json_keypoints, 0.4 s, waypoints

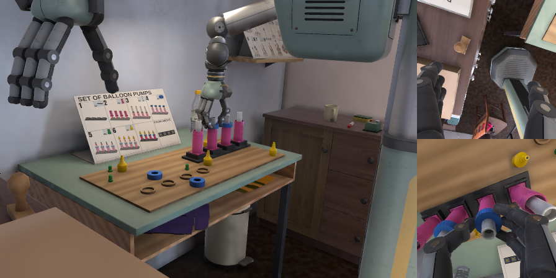R 481 -384 120, 0 -1 -100, 48 88 -1, 36, tips 0 -25 145, 23 19 145, 0 29 147, -23 19 145. L 333 353 323, 0 0 -100, 0 -100 0, 126, tips 0 76 145, 23 -74 147, 0 -74 147, -23 -74 147. Base. Camera -74 724 398, 44 -86 -26, -88 -47 5
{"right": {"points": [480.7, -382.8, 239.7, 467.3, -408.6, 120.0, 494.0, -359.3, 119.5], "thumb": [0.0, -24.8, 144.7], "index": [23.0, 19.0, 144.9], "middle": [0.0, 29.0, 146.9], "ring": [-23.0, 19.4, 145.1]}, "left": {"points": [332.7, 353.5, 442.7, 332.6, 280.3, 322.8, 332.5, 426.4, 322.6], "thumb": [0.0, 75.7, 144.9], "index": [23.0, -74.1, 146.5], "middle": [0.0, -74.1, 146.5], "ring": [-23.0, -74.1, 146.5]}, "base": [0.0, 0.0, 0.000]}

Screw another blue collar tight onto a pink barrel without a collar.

{"right": {"points": [480.8, -382.0, 237.1, 460.4, -387.9, 117.2, 500.9, -379.0, 117.0], "thumb": [0.0, -14.4, 141.9], "index": [23.0, 19.1, 144.6], "middle": [0.0, 14.0, 142.9], "ring": [-23.0, 18.0, 144.8]}, "left": {"points": [333.3, 353.3, 443.1, 333.1, 280.2, 323.1, 333.0, 426.3, 323.1]}}
